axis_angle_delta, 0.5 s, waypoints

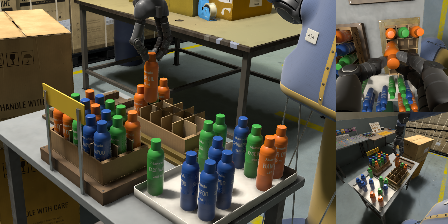R 698 -173 296, -2 -1 -100, -99 -15 2, 16, tips 0 -20 176, 15 18 178, -15 19 178. Base. Camera 1288 1064 706, -43 -81 -40, -89 46 3

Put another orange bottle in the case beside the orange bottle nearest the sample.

position: -0.1 -0.1 -6.4; rotation: 0.16 0.38 -0.91 1.5; gripper: 0.1; thumb: 0.0 0.9 -0.4; index: 0.0 -0.7 -0.3; middle: 0.0 -0.6 -0.3
base: 0.0 0.0 0.0
